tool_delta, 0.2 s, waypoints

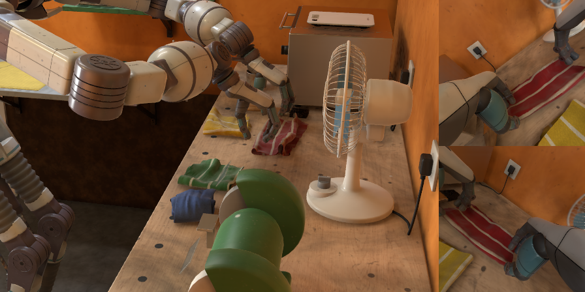R 112 708 1627, 5 100 0, 99 -5 -13, 32, tips 21 32 153, 30 84 154, 6 84 155. L 174 716 1834, 7 100 -4, -94 8 34, 33, tips 22 -31 153, 30 -84 154, 6 -85 154. Base. Camera 1614, 0 42 91, 100 -1 0

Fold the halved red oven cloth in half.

R502498526499500502499t500501500i500502500m500500500 L500503518500500500499t500500499i500500500m500500499 B500501500
